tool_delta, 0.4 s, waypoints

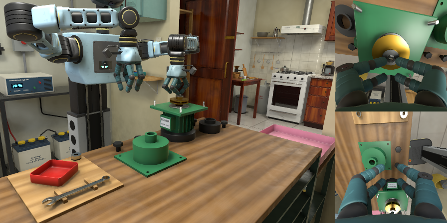R -129 128 809, 1 100 0, -69 1 73, 25, tips 19 -20 131, 19 20 131, -19 21 131, -19 -20 131. L 41 192 1004, 0 100 0, -59 0 -80, 13, tips 19 15 109, 19 -15 109, -19 -15 109, -19 15 109. Base. Camera 1253, 1 25 97, 100 -3 0

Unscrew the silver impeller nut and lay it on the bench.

R500500500500500500501t500500500i500501500m500501500r500500500 L511483500500500634499t500500500i500500500m500500500r500500500 B500500500
